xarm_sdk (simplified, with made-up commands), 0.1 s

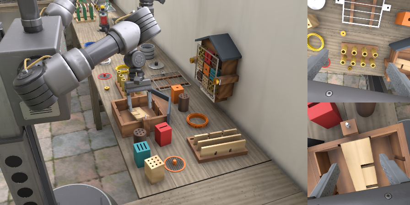R 410 0 903, 3 -33 -95, -100 -8 0, 76. L 521 360 1127, 0 0 -100, 0 -100 0, 110. Base. Camera 231 -1013 1585, 19 82 -54, 97 -23 0
right.set_servo_cartesian([410.0, 0.3, 903.2, 179.9, -19.1, -85.1])
right.set_gripper_position(586)
left.set_servo_cartesian([521.1, 359.5, 1126.8, 180.0, 0.0, 0.0])
left.set_gripper_position(850)
base.move(0.0, 0.0, 0.0)

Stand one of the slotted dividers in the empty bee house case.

right.set_servo_cartesian([411.2, -7.4, 882.1, 179.8, -19.0, -85.1])
right.set_gripper_position(551)
left.set_servo_cartesian([521.8, 359.0, 1126.7, 180.0, 0.0, 0.0])
